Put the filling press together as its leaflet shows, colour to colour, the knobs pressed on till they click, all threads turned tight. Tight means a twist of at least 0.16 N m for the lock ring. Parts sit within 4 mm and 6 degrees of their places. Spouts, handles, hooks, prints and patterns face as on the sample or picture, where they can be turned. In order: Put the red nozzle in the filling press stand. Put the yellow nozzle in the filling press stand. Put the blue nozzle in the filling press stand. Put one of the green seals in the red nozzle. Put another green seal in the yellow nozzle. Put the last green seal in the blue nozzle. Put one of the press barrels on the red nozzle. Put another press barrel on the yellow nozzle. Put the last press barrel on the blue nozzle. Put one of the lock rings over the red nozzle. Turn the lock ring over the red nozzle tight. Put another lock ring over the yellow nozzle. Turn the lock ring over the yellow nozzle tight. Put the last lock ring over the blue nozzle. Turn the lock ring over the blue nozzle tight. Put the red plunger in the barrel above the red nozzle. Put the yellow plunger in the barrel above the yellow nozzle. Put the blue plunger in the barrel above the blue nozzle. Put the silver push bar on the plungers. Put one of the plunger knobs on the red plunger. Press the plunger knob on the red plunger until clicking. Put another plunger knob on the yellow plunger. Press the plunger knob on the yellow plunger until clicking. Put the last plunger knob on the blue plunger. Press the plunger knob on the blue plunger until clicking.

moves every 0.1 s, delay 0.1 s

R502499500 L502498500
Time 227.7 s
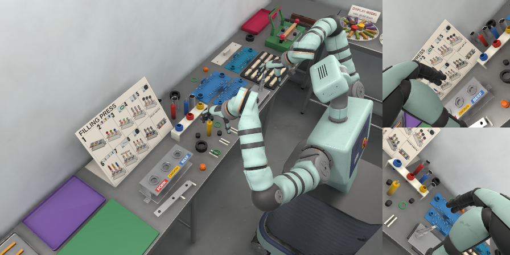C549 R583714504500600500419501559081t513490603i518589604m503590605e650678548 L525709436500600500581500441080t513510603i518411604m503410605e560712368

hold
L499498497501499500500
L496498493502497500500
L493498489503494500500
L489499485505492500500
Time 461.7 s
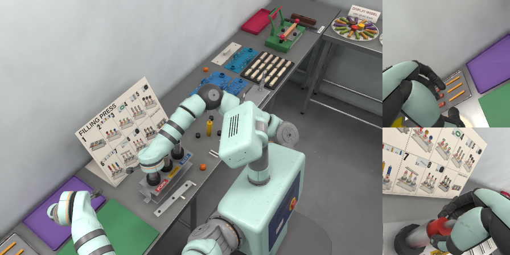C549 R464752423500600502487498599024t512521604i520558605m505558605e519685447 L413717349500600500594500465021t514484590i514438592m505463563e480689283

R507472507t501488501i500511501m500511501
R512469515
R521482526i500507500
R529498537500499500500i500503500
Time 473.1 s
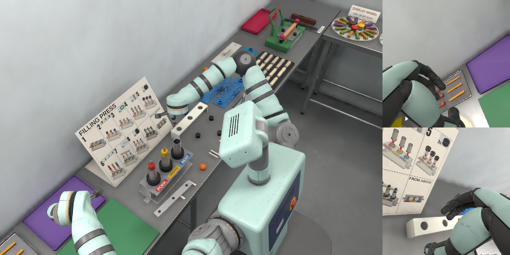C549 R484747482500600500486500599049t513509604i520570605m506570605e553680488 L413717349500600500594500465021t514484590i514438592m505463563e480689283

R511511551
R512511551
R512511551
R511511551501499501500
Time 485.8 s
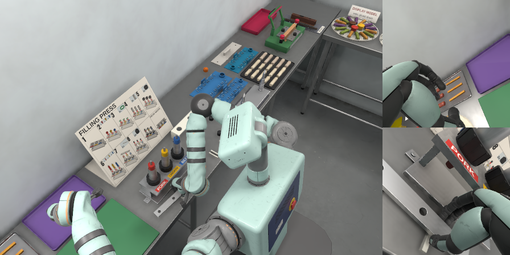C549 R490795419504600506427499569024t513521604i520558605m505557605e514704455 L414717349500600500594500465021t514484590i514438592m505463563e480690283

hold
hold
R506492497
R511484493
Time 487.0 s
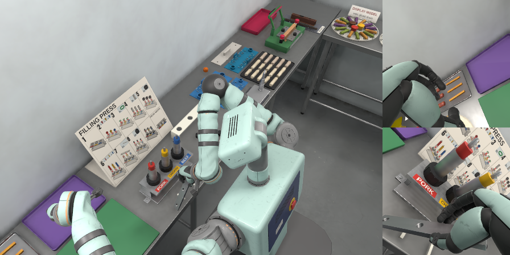C549 R498764414502600505424498565020t514523604i519552604m505558606e525681458 L413717349500600500594500465021t514484590i514438592m505463563e480690283

R488459525499498500500t498502499m500495498
R484465532499497501500i501502501
R483472538499498501500t500506499i501500500m500494498
R482476540499498501500t501512497i500497499m500492497
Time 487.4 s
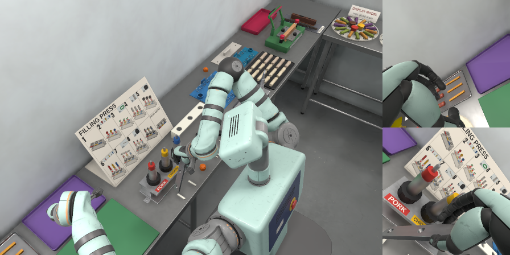C549 R492747424501600503422499562022t512521604i519554604m506558605e539674471 L413717349500600500594500465021t514484590i514438592m505463563e480690283

R483480536t501515496i499496499m499491497
R485484533500499501500t501513497
R487489528500498501500i500498500m499490497
R490494522500498501500t500510498m500491497
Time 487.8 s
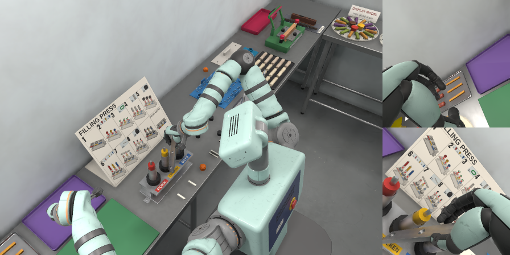C549 R484738440500600501420499560019t513523604i519551604m505558606e550674481 L413717349500600500594500465021t514484590i514438592m505463563e480690283

R495501513500499501500t499506499i500501501m500491497
R499507505500499501500t500504500i500502501m500497499
R501506500t500492502i501506501m500505502
R502502499
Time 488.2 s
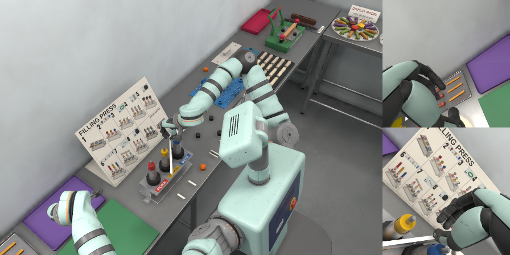C549 R481739447499600501419499558008t513530603i519551605m505551604e552677485 L413717349500600500594500465021t514484590i514438592m505463563e480690283

hold
hold
hold
hold
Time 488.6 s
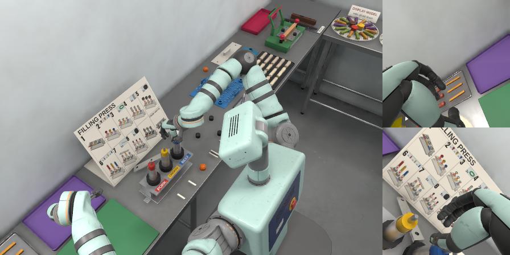C549 R481740446499600501419499558021t513523604i520556605m505556605e551677485 L413717349500600500594500465021t514484590i514438592m505463563e480690283

hold
hold
hold
hold
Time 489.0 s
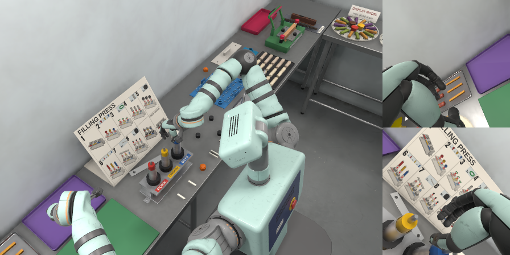C549 R481740446499600501419499558021t513523605i520557605m505556605e551677485 L413717349500600500594500465021t514484590i514438592m505463563e480690283

R502490500t500495500i500505500m500506500
R502482500t500491500i500508500m500509500
R502481500
R502485500t500495500
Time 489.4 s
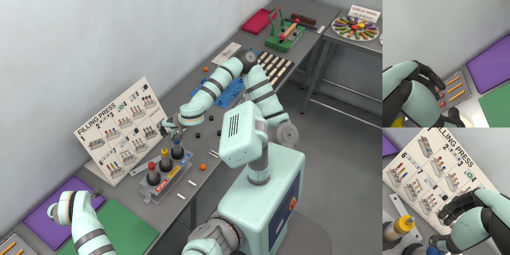C549 R481736446499600501419499558029t513519605i520561605m505561606e553676484 L413717349500600500594500465021t514484590i514438592m505463563e480690283

R501491501
hold
R501498500
hold
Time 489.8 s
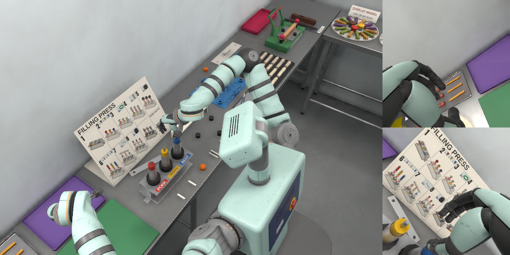C549 R481732446499600501419499558038t513514605i520564605m505565606e554674484 L413717349500600500594500465021t514484590i514438592m505463563e480690283

B501500500
B509504500
B521511500
B530515500
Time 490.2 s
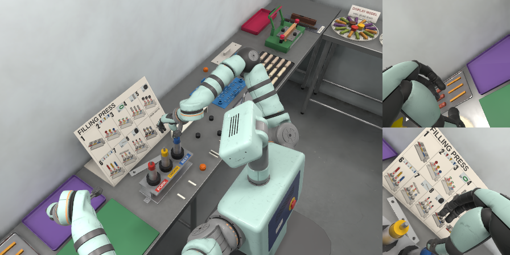C549 R480731447498600501419498558038t513514605i520564605m505565606e552674484 L412716349499600500594501465021t514484590i514438592m505463563e478690283

B530515500
B521510500
hold
hold
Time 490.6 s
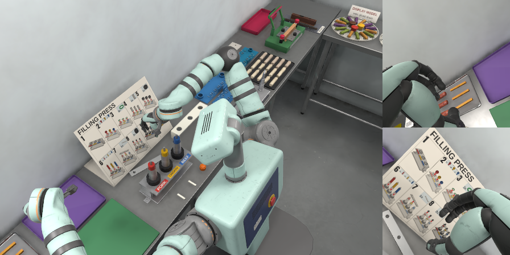C549 R463733449500600501419500558038t513514605i520564605m505565606e539674486 L395719352502600500594499465021t514484590i514438592m505463563e465690285

hold
hold
hold
hold
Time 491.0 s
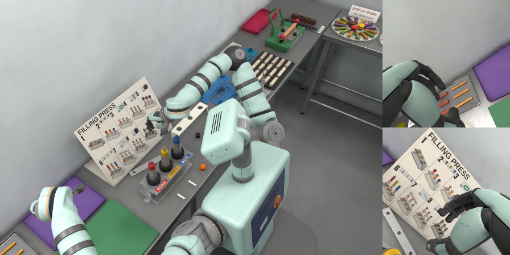C549 R468731448498600501419498558038t513514605i520564605m505565606e540674486 L401716351499600500594501465021t514484590i514438592m505463563e466689285

hold
hold
hold
hold
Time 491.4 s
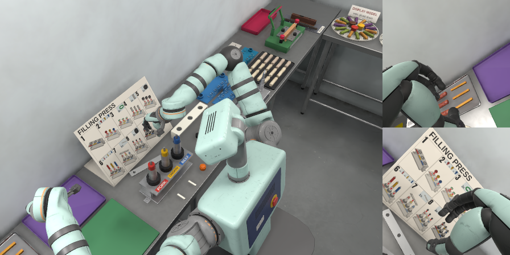C549 R466732449499600501419499558038t513514605i520564605m505565606e540674486 L399717351500600500594500465021t514484590i514438592m505463563e466689285

R500499500500512500500
R499500501500525500500
R500499500500536500500
R501498499500544500500
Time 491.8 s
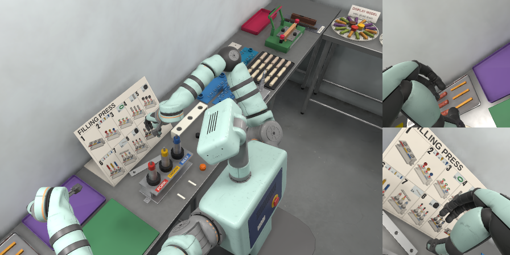C549 R467732449499600501436499577038t513514605i520564605m505565606e536672482 L399717351500600500594500465021t514484590i514438592m505463563e466690285

R502498499500547500500
R503499500500547500500
R502499501501547500500
R501499501501547500500
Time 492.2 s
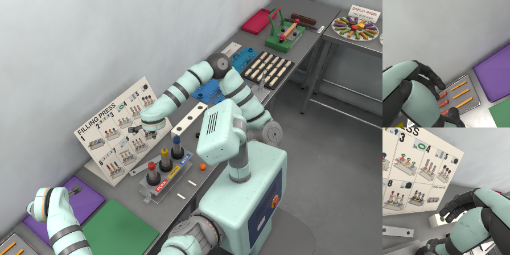C549 R467732449500600501502499600038t513514605i520564605m505565606e526669468 L399717351500600500594500465021t514484590i514438592m505463563e466690285

R501499500500547500500
R502499500500546500500
R502499501501546500500
R502499501500547500500
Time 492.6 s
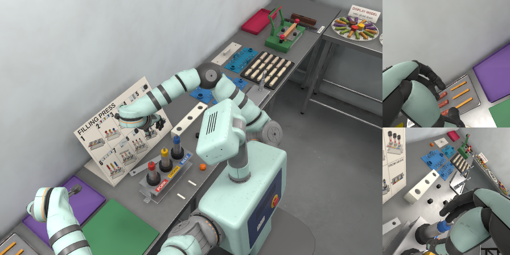C549 R467732449501600501568499573038t513514605i520564605m505565606e517672459 L399717351500600500594500465021t514484590i514438592m505463563e466690285

R502499500500547501500
R502499501500546500500e491514505
R502499501500546500500e496512510
R502499500500545500500
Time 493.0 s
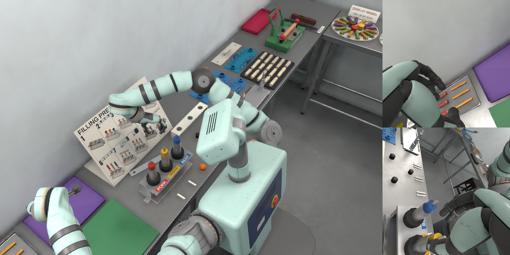C549 R466732449502600500599498510038t513514605i520564605m505565606e513677459 L399717351500600500594500465021t514484590i514438592m505463563e466690285

R503499500500539500500
R502501502500530500500
R500507503500519501500
R497515503500512501500
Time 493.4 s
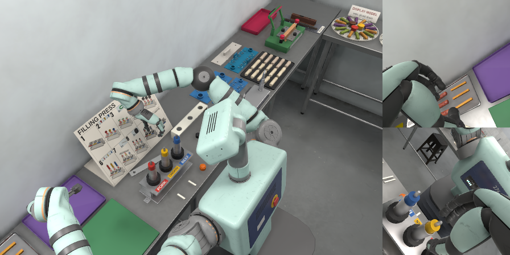C549 R466733449501600500591499458038t513514605i520564605m505565606e514683469 L399717351500600500594500465021t514484590i514438592m505463563e466689285

R494524505501511501500
R492532508501512502500
R491537510501514502500
R490539510501515502500
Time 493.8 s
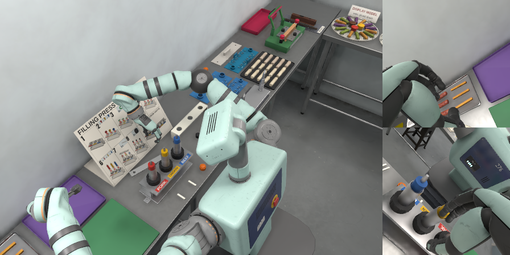C549 R462745452500600501582501442038t513514605i520564605m505565606e512691475 L399717351500600500594500465021t514484590i514438592m505463563e466689285

R490537509501515502500
R491533508502513502500
R493528506501511502500
R495522505501509502500
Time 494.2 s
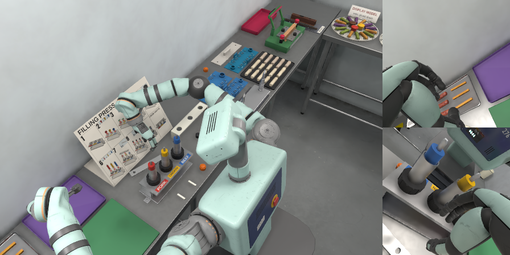C549 R457761456499600503567503426038t513514605i520564605m505565606e511703479 L399717351500600500594500465021t514484590i514438592m505463563e466689285

R497516504501507501500
R498510503500505501500
R500505501
hold
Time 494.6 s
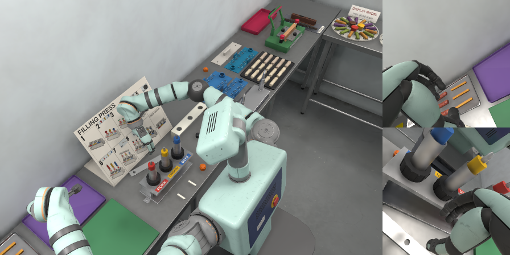C549 R455768457498600504560504420038t513514605i520564605m505565606e510708481 L399717351500600500594500465021t514484590i514438592m505463563e466689285

hold
hold
R501507501
R501518501
R501528500
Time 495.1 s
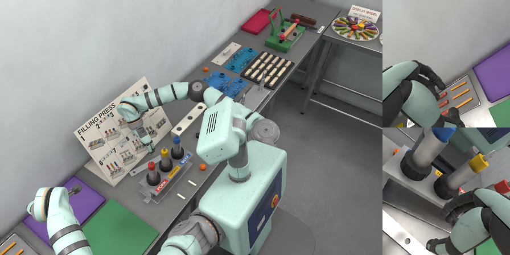C549 R455770457497600504560505420038t513514605i520564605m505565606e510710481 L399717351500600500594500465021t514484590i514438592m505463563e466689285

R501535500
R501537500
R501534500501501500500
R502528500
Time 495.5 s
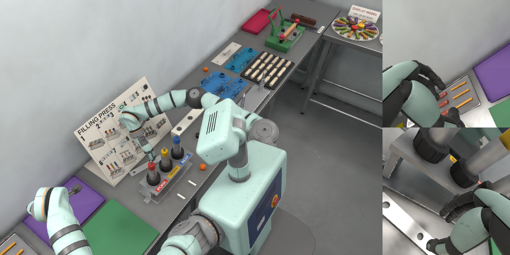C549 R455785457498600503560504420038t513514605i520564605m505565606e508719481 L399717351500600500594500465021t514484590i514438592m505463563e466689285

R502523500500500501500
R502516500
R502510500
R502504500
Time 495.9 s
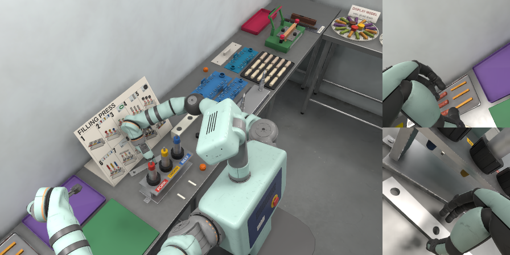C549 R455796457497600504559505420038t513514605i520564605m505565606e507726479 L399717351500600500594500465021t514484590i514438592m505463563e466689285

hold
hold
hold
R501500501499500499500t500506500i500495500m500495500
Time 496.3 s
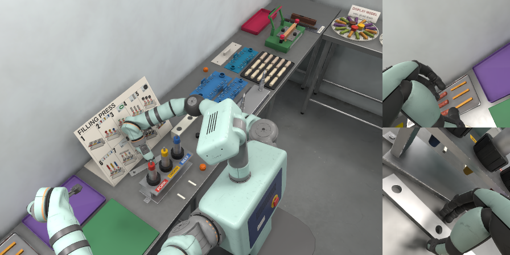C549 R455797457497600504559505420038t513514605i520564605m505564605e507727479 L399717351500600500594500465021t514484590i514438592m505463563e466689285

R501500501498500498500
Rt500506500
Rt500505500i500496500m500496500
Rt500499500i500496500m500496500
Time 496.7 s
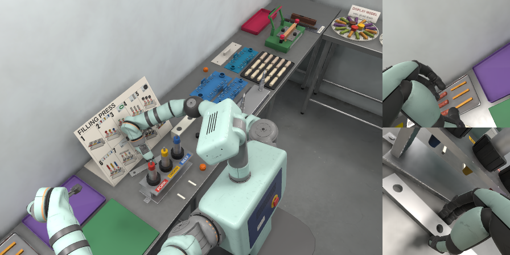C549 R455797457499600502559502420028t513519605i520560605m505560605e506728478 L399717351500600500594500465021t514484590i514438592m505463563e466690285

Ri500495500m500496500
Rt500505499i499499500m500499500
Rt501514497i499498499m500498499
Rt502521494i499494498m500495497
Rt502520494i499492498m500492497
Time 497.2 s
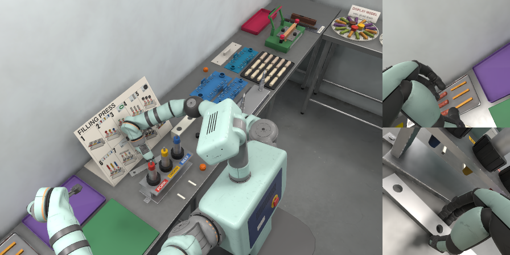C549 R455797457499600502559502420025t513521604i520558605m505558605e506728478 L399717351500600500594500465021t514484590i514438592m505463563e466690285

R502498500i499491498m500491497
R502493500t501517495
R502486500
R502480500
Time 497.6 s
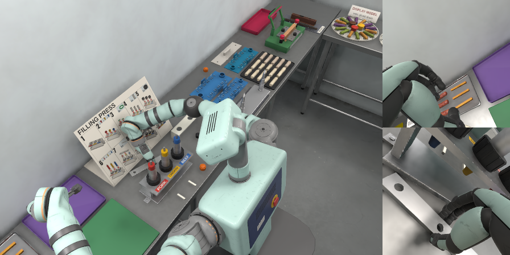C549 R455797457499600502559502420023t513523604i520558605m505558605e507727478 L399717351500600500594500465021t514484590i514438592m505463563e466689285

R502478500
R502479500
R502483500
R501490500
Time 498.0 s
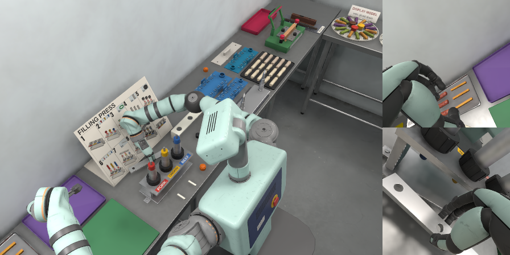C549 R455789457499600502559502420023t513522604i520558605m505558605e508722480 L399717351500600500594500465021t514484590i514438592m505463563e466689285

R502496500
hold
hold
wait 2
R502489500500498500500
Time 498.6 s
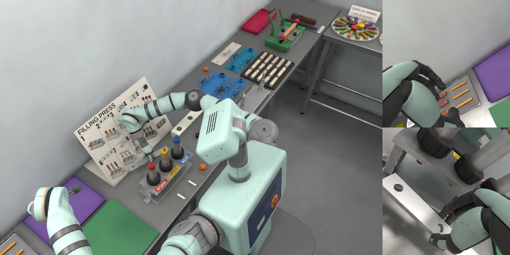C549 R455786458499600502559502420023t513522604i520558605m505558605e508720480 L399717351500600500594500465021t514484590i514438592m505463563e466689285

R502479499500496500500
R503470499500495500500
R503464499500494499500
R503460499500493499500
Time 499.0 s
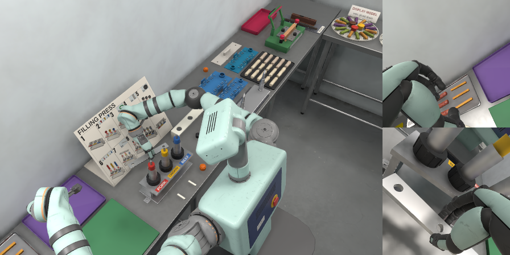C549 R455779457499600502563502423023t513522604i520558605m505558605e508715480 L399717351500600500594500465021t514484590i514438592m505463563e466689285

R503459499500493499500
R503459499500493500500
R503460499500493500500
R504460499500493499500
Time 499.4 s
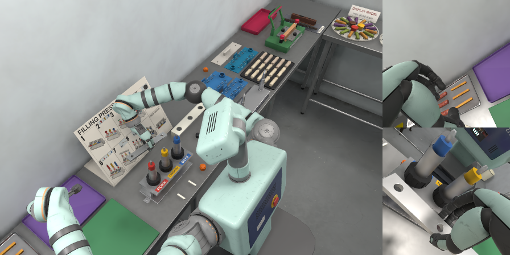C549 R455762457500600502571502430023t513522604i520558605m505558605e508705476 L399717351500600500594500465021t514484590i514438592m505463563e466689285

R505460498500493499500
R507461495500492499500
R511464491500492499500
R519473484500495499500
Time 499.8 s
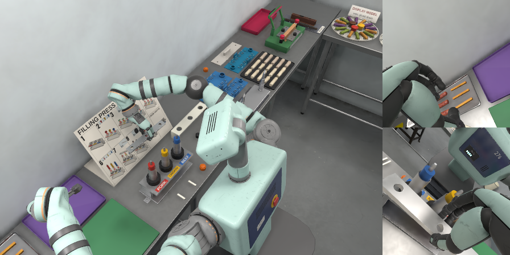C549 R457744456500600502579501439023t513522604i520558605m505558605e508695471 L399717351500600500594500465021t514484590i514438592m505463563e466689285

R526483478500497500500
R529492477
R529498477
R525503480
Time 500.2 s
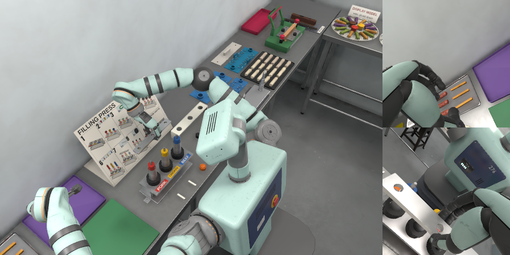C549 R466736447500600503582501443023t513522604i520558605m505558605e515687475 L399717351500600500594500465021t514484590i514438592m505463563e466689285

R521505483e507499508
R516505488
R511504493
R506502497
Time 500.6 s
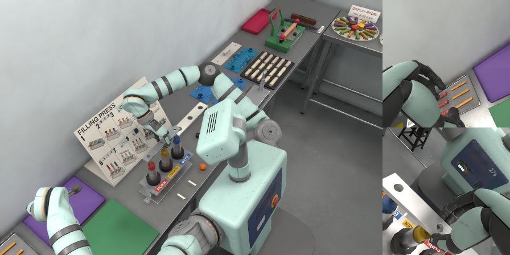C549 R475738440500600503582501443023t513522604i520558605m505558605e519686479 L399717351500600500594500465021t514484590i514438592m505463563e466689285

hold
R502498500
hold
R502499500
R501503500
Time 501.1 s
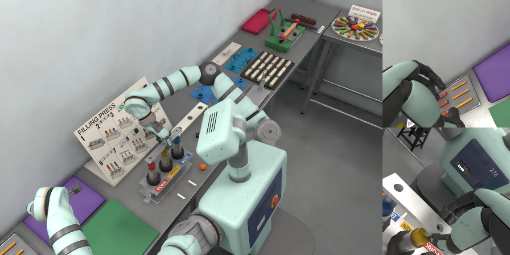C549 R476739439501600502582501443023t513522604i520558605m505558605e519686480 L399717351500600500594500465021t514484590i514438592m505463563e466689285

R501507500
R501508501
R501508501
R502509500
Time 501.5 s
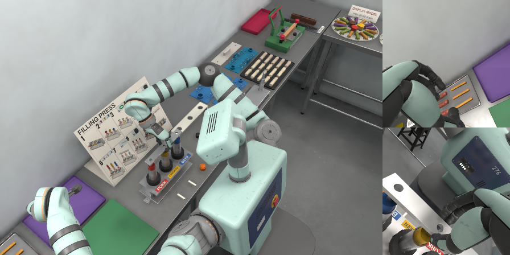C549 R476742439501600502582501443023t513522604i520558605m505558605e519688480 L399717351500600500594500465021t514484590i514438592m505463563e466689285

R502509499
R502507500
R502505500
R502503500
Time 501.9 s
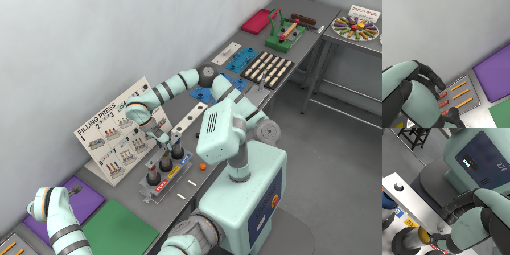C549 R476747439501600502582501443023t513522604i520558605m505558605e518690481 L399717351500600500594500465021t514484590i514438592m505463563e466689285

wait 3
R501499500t500509498i500496499m500495499
R501500500t500501500i500499500m500499500
Rt500499500i500501500m500501500
R502498500500499500500t500499500i500502500m500502500
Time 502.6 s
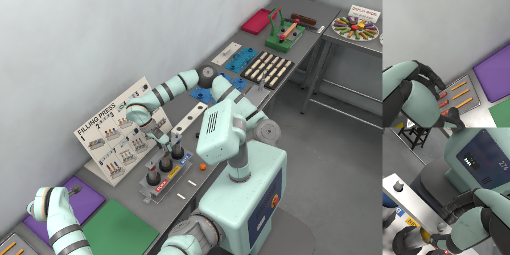C549 R476748439501600502582501443024t513522604i520558605m505558605e518691481 L399717351500600500594500465021t514484590i514438592m505463563e466689285

R502490501500497500500t500498500i500503500m500503500
R502480501500496500500t500498500i500503500m500503500
R503471502500492500500t500491500i500508500m500508500
R505468506500488500500t500491500
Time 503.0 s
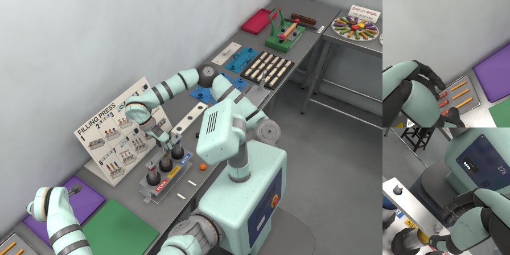C549 R476744439501600502584500446029t513519604i520561605m505561605e518689480 L399717351500600500594500465021t514484590i514438592m505463563e466690285

R510478516500485500500
R514493527500483500500
R518506536500483500500t500498500
R521515541500483500500
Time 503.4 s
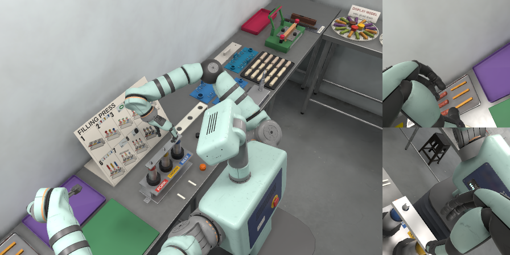C549 R479735446500600502594501466044t512511604i520568605m506568605e522682479 L399717351500600500594500465021t514484590i514438592m505463563e466689285

R522519542500483500500
R522520541500482500500
R524520539500482500500
R526520537501482500500
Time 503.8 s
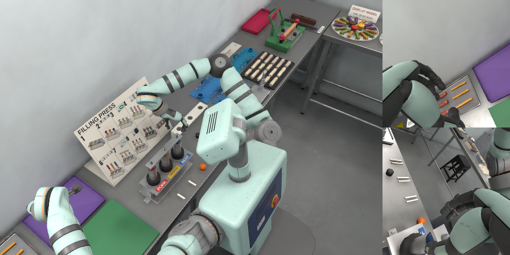C549 R487743464499600501600501491046t512510604i520568605m506568605e530682486 L399717351500600500594500465021t514484590i514438592m505463563e466690285

R529521535501482499500
R530521534501482499500
R532521531500482500500
R535521529500482500500
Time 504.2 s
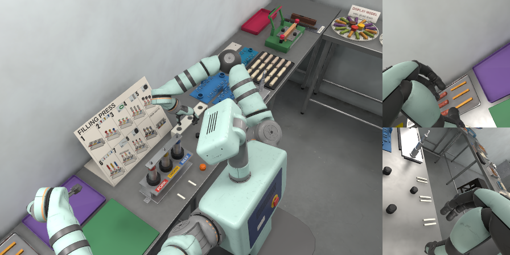C549 R499752480500600501598500518046t512510604i520568605m506568605e540682493 L399717351500600500594500465021t514484590i514438592m505463563e466690285

R537520526500482500500
R539520524500482500500
R541520523501482500500
R541520521501483499500
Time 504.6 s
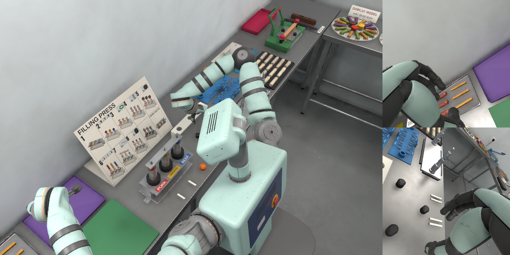C549 R514762491499600500590501545046t512510604i520568605m506568605e555684500 L399717351500600500594500465021t514484590i514438592m505463563e466690285

R541522520500484499500e541518512
R539524520500485500500e544524512
R530523515500485500500e533519507
R520520509501486500500e520515504
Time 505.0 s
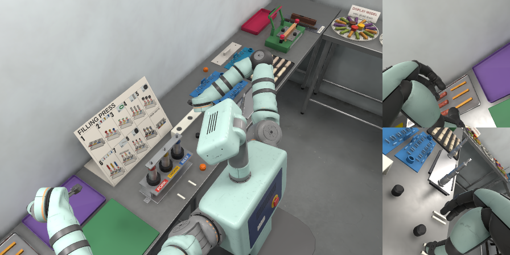C549 R532772501499600500575501566046t512510604i520568605m506568605e574691505 L399717351500600500594500465021t514484590i514438592m505463563e466690285

R510519504501488500500e508514504
R503517501500490500500e500511504
R501515500500493500500
R501512500500495500500
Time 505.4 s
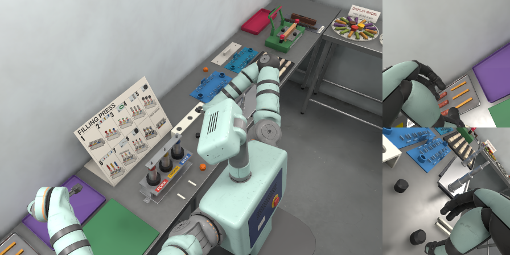C549 R537781503500600500562500579046t512510604i520568605m506568605e580697506 L399717351500600500594500465021t514484590i514438592m505463563e466690285

R502506499
hold
hold
hold
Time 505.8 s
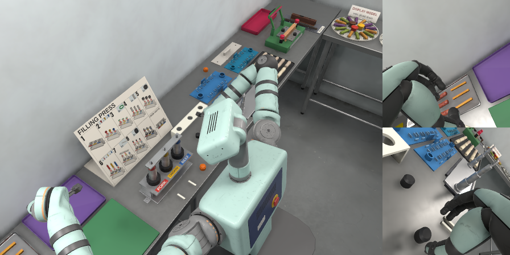C549 R537785503500600500558500581046t512510604i520568605m506568605e579698507 L399717351500600500594500465021t514484590i514438592m505463563e466690285

hold
hold
R500499501
hold
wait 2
